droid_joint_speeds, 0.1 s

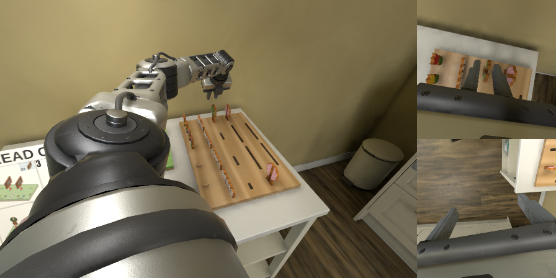R joints 115 5 -89 81 114 -97 77, 401 46 347, 0 0 -100, 0 100 0, 110. L joints 72 72 -76 47 59 -66 -118, 424 752 152, 9 53 -84, 99 -17 0, 24. Torso joints 406. Base. Head 64 39. Camera 78 77 520, 34 70 -63, 90 -44 0

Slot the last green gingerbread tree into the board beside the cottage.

[0.00, 0.00, 0.00, 0.00, 0.00, 0.00, 0.00, 0.00, -0.14, -0.14, 0.00, -0.18, 0.03, 0.16, 0.03, 0.79, 0.000, 0.000, 0.000, 0.00, 0.00, 0.00]
